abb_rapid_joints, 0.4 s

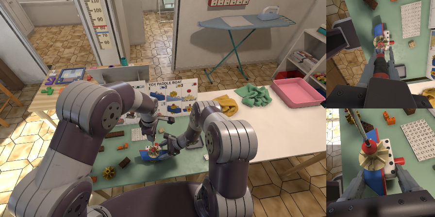R joints 7 36 71 67 88 42 7, 384 -75 69, 13 66 -74, 99 -17 2, 69. L joints -34 19 28 95 1 37 98, 382 -32 270, 1 -2 -100, 91 -42 1, 30. Torso joints 770. Base. Camera 18 -16 901, 63 -12 -77, -19 -98 0
T_ROB_R: MoveAbsJ [6.5,36.1,71.1,67.1,88.0,42.3,7.1], vmax, fine, tool0;
T_ROB_R: g_MoveTo 69.4;
T_ROB_L: MoveAbsJ [-34.1,19.1,27.7,95.3,1.1,36.9,98.3], vmax, fine, tool0;
T_ROB_L: g_MoveTo 30.4;
Set_torso [769.6];
Set_base [0.0,0.0,0.0];

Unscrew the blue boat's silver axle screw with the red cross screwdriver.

T_ROB_R: MoveAbsJ [6.5,36.1,71.0,67.2,87.8,42.3,7.4], vmax, fine, tool0;
T_ROB_R: g_MoveTo 59.1;
T_ROB_L: MoveAbsJ [-34.4,19.4,27.8,95.3,0.1,36.6,144.8], vmax, fine, tool0;
T_ROB_L: g_MoveTo 20.7;
Set_base [-0.1,0.0,0.0];
